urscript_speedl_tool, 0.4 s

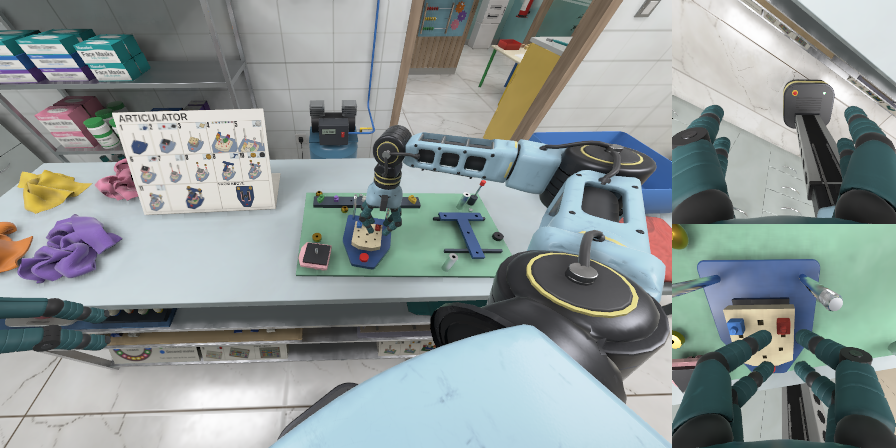R 115 486 405, -1 99 -12, 98 -2 -20, 22, tips 18 -19 131, 19 19 132, -19 19 131, -19 -19 131. L -344 299 52, 0 100 0, 84 0 55, 112, tips 19 66 131, 19 -66 131, -19 -66 131, -19 66 131. Base. Head -33 50. Camera 574, 0 76 65, 100 0 0

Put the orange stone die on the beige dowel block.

speedl(in_tool([0.008, 0.012, -0.127, 0.00, 0.00, -0.03]), a=5) # right
rq_move(197) # right
set_thumb([0.000, -0.003, 0.000]) # right
set_index([0.000, 0.003, -0.001]) # right
set_middle([0.000, 0.003, 0.001]) # right
set_ring([0.000, -0.003, 0.000]) # right
speedl(in_tool([0.000, 0.000, 0.000, 0.00, 0.00, 0.00]), a=5) # left
rq_move(0) # left
set_thumb([0.000, 0.000, 0.000]) # left
set_index([0.000, 0.000, 0.000]) # left
set_middle([0.000, 0.000, 0.000]) # left
set_ring([0.000, 0.000, 0.000]) # left
set_base([0.000, 0.000, 0.000])
set_head([0.00, 0.00])
